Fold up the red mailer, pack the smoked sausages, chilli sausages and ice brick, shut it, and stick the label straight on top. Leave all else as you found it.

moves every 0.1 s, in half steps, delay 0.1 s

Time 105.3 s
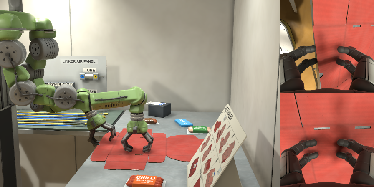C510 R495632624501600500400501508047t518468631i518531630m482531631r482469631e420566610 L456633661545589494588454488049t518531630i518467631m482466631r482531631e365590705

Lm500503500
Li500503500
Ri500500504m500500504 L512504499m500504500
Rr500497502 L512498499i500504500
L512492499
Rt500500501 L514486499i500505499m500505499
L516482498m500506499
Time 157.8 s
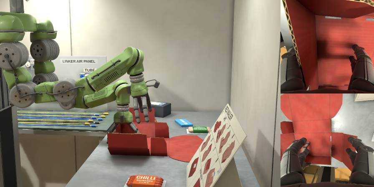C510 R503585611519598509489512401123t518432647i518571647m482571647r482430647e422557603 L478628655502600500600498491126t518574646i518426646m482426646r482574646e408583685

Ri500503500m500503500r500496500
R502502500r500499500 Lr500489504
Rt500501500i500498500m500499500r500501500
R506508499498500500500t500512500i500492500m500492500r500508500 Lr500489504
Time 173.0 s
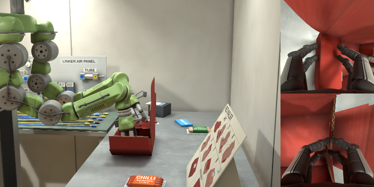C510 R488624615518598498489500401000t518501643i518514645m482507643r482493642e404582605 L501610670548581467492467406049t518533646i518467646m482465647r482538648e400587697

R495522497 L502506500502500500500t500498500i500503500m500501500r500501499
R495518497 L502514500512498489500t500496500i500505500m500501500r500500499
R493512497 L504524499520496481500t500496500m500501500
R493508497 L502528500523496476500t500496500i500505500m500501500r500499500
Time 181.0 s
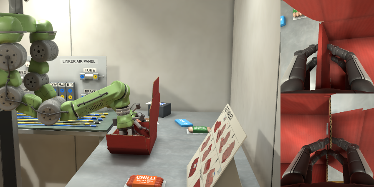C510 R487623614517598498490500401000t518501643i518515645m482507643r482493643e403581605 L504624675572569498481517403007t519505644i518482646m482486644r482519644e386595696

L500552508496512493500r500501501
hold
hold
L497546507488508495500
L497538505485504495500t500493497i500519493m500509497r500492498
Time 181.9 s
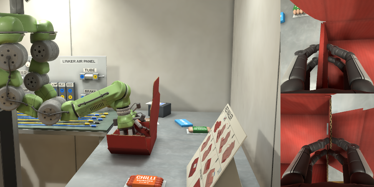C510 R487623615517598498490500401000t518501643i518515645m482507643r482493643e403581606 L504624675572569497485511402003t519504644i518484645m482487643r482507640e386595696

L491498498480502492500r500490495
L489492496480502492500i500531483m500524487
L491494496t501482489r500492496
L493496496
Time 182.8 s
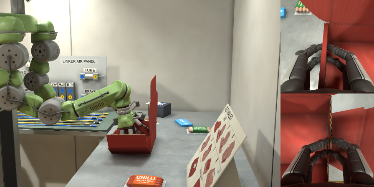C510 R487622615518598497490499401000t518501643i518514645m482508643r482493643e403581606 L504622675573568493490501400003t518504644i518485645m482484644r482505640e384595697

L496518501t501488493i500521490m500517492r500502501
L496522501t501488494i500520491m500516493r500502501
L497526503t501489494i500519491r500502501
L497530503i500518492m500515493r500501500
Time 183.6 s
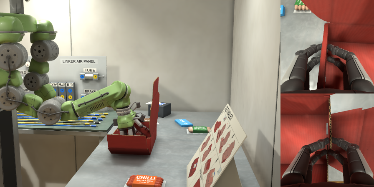C510 R487623614517598498490500401000t518501643i518514645m482507643r482493643e403581605 L504624675572569494491501400004t518505644i518485645m482484644r482508641e386595696

L495548503502518489500
L495550503500520492500t500491495i500518492m500512495
L495550503500520492500
L495550503498520492500
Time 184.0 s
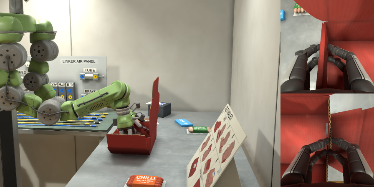C510 R487622614517598498490500401000t518501643i518514645m482507643r482493643e403581605 L504624675572569496486509401004t518504644i518484646m482486643r482508641e386595696

L495552503496520493500m500510496
L495554503t500492496
hold
hold
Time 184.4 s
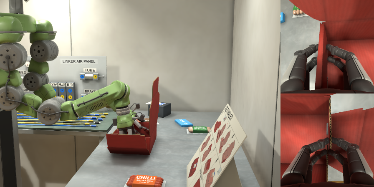C510 R487622615517598498490500401000t518501643i518514645m482507643r482493643e403581606 L504624675573568495484511402004t518503643i518482646m482485643r482508641e386595696

Rt500507496i500489496m500493497r500507497
Rt500502499i500496499m500498499r500502499
Rt500499500i500501500m500501500r500499500 L494556508
Rt500499500i500501500m500501500r500499500
Rt500498500i500502500m500502500r500498500
Rt500498500i500502500m500502500r500498500
Rt500491501i500506500m500507501r500493501 L494556501
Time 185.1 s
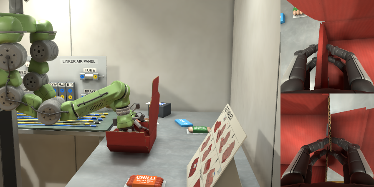C510 R487623614517598498490500401002t518499643i518517645m482509643r482491643e403581605 L504624676573568496483512402004t518503643i518483645m482487642r482509641e385595696

R505502503t500481502i500512501m500518503r500486502
Rt500476502i500517501m500528503r500480502
Rt500478502i500520501m500535502r500480502
Rt500486501i500512500m500534501r500487501
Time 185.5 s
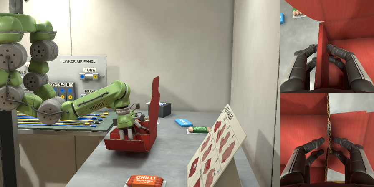C510 R487622615517598498490500401036t518477645i518530646m482521644r482476645e403581606 L504624676573568495482512402004t518503643i518483645m482487642r482509641e385595696

Rt500493501i500505500m500528500r500495501
Ri500499500m500518499
Ri500496500m500508500
R504502501i500495500m500500501
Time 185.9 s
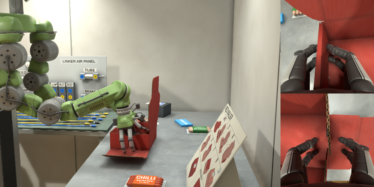C510 R487622615517598498490500401054t518468647i518538646m482551645r482467646e403581605 L504624676573568494482511402004t518503643i518483645m482487642r482509641e385595697

R504502501m500495502
Rm500491502r500499500
R505502503m500489502
R505494503m500488501
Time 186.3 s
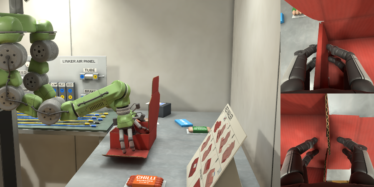C510 R487622614517598498490500401050t518467647i518533646m482550646r482467647e403581605 L504624676573568494482511402004t518503643i518483645m482487642r482509641e385595697

R505456503m500488500
R504416501m500489500r500501500
R504396489506504499500m500494500
R500402473512510497500m500496500 L492552500
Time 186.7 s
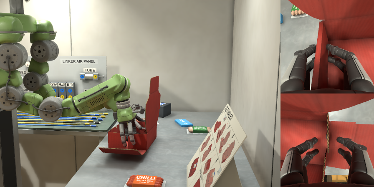C510 R487612615518598498490500401050t518467647i518533646m482537647r482467646e405577606 L504625676574567492480510403004t519503643i518483645m482487642r482508639e384595697

R496418450519516493500
R495440427523518494500
R495468409522516499500
R496490398517510504500e501478452 L494554499
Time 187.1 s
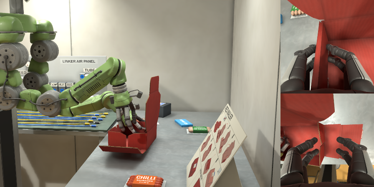C510 R486594604522597509480513403050t518467647i518533646m482533647r482467646e405570600 L504625676574567492480510403004t519503643i518483645m482487642r482508639e384595697

R495504394513506509500e503470452 Le481502505
R495512394511504510500
R495518394511504510500
R497516400509504510500
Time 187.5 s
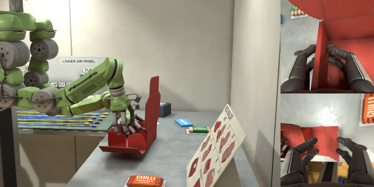C510 R484593582518596519474523406050t518467647i518533646m482533647r482467646e406565589 L504625676574567492480510403004t519503643i518483645m482487642r482508639e384594697

R500510438
hold
R503502503498500500500 L492554502
hold
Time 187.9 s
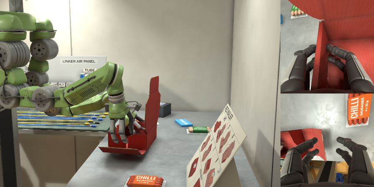C510 R483595567514596523471526408050t518467647i518533646m482533647r482467646e409561582 L504625675574567492480510403004t519503643i518483645m482487642r482508639e384594697

R504506507
R495530524497494505500
R484558545496486509500
R478570553494484510500
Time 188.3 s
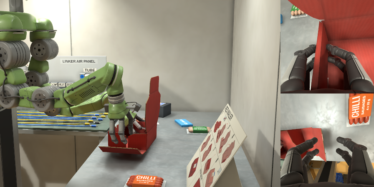C510 R482598569513597522472525407050t518467647i518533646m482533647r482467646e408563584 L504625676574567492480510403004t519503643i518483645m482487642r482508639e384594697

R479572550496486509500
R487574534497490507500
R496578517499494504500
R504574518
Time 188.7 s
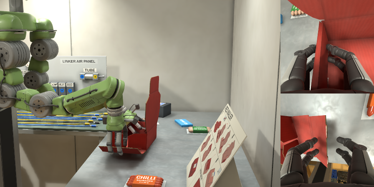C510 R477613578505598520480521404050t518467647i518533646m482533647r482467646e403570589 L504625676574567492480510403004t519503643i518483645m482487642r482508639e384594697

R508562527502500500500
R514536548505502497500
R518514566505500497500
R519504572505500497500
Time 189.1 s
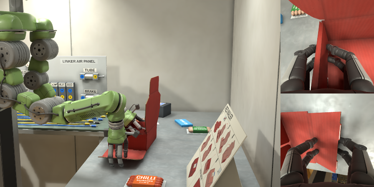C510 R477625584505597522481523404050t518467647i518533646m482533647r482467646e402577591 L504625675574567492480511403004t519503643i518483645m482487642r482508639e384594697

R517498570507502496500r500499500
R513480556505502495500
R508460543501502494500
R505452540498502492500i500496500m500496499
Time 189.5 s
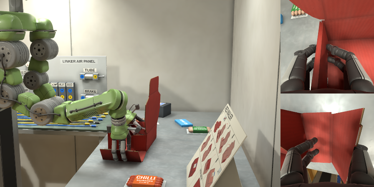C510 R480622598509596525481526405055t518467647i518538647m482537647r482467646e401578595 L504625675574567492480511403004t519503643i518483645m482486642r482507639e384594697

R504446542498502492500i500493500m500493499
R503448547499502494500i500491500m500492499
R502454553501500496500m500491499
R506460558i500492499
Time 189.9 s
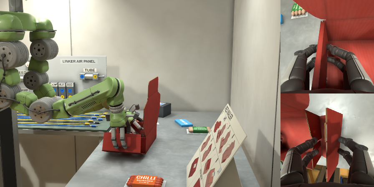C510 R480610606515596523481526405052t518467647i518535647m482535646r482467646e399576598 L504625675574567493481512403004t519503643i518483645m482485643r482507639e384595697

R507468562m500493500
R510478568 L495554503
R512486567
R512482559502502500500i500501500
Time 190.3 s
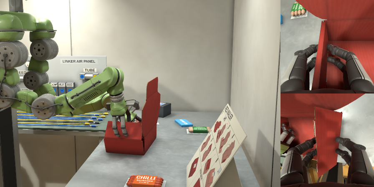C510 R480604617515596523482526405046t518467647i518529646m482531646r482467646e401574601 L504625675574567492480511403004t519504643i518484645m482485643r482507639e384595697

R512470542500502498500i500503500m500498500
R506448499495502495500i500504500
R495432454492502494500m500498500 L494556501
R490440422493504497500
